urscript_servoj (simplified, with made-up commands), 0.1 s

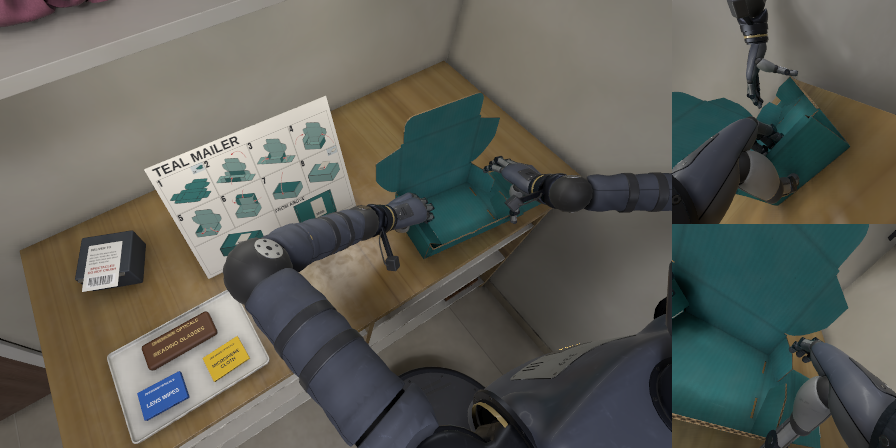R joints 58 68 -84 125 21 -65 82, 492 -277 73, 14 -3 -99, 98 -12 14, 96, tips 15 -29 113, 21 119 115, 4 121 115, -12 118 115, -28 115 95. L joints 89 22 -127 89 22 12 46, 515 -52 43, 21 -33 -92, 4 94 -33, 37, tips 16 -25 124, 21 -78 126, 3 -76 126, -13 -72 122, -28 -69 109. Torso joints 758. Base. Camera 146 311 870, 47 -19 -86, -39 -92 -1
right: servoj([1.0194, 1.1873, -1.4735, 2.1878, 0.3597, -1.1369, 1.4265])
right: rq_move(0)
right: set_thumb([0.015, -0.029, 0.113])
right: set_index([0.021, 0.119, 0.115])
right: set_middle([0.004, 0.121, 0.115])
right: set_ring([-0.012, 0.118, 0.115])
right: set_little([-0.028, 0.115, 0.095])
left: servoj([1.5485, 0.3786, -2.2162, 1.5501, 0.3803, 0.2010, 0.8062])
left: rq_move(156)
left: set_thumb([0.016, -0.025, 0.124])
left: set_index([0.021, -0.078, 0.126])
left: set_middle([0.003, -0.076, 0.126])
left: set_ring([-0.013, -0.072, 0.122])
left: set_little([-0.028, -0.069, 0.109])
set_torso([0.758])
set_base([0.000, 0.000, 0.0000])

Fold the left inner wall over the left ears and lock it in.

right: servoj([1.0285, 1.2080, -1.4568, 2.1951, 0.4049, -1.0999, 1.4171])
right: set_thumb([0.015, -0.023, 0.117])
right: set_index([0.021, 0.117, 0.117])
right: set_middle([0.004, 0.119, 0.117])
right: set_ring([-0.012, 0.115, 0.117])
right: set_little([-0.028, 0.112, 0.096])
left: servoj([1.5379, 0.3802, -2.2149, 1.5416, 0.3786, 0.2062, 0.8023])
left: rq_move(197)
left: set_thumb([0.016, -0.032, 0.123])
left: set_index([0.021, -0.068, 0.125])
left: set_middle([0.004, -0.072, 0.125])
left: set_ring([-0.013, -0.071, 0.122])
set_base([0.000, 0.000, -0.0003])
